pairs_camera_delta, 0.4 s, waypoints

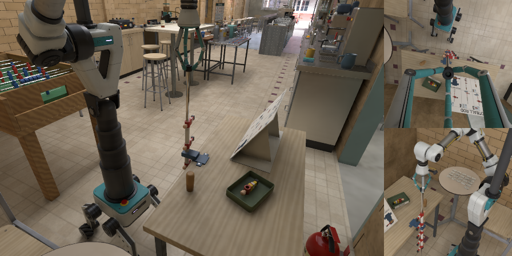R -15 -242 857, -2 86 51, 71 -34 61, 24, tips 0 -18 198, 15 10 199, -16 10 199. Base. Camera 661, 2 -86 -50

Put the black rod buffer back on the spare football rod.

position x=-2 y=+63 z=+35 rotation rx=+12.9 ry=+2.4 rz=-3.3 grip=-15 thumb thumb_x=+0 thumb_y=+13 thumb_z=-4 index index_x=-22 index_y=-10 index_z=-8 middle middle_x=+21 middle_y=-10 middle_z=-8 | base forward=+0 left=+0 turn_left=+0.0
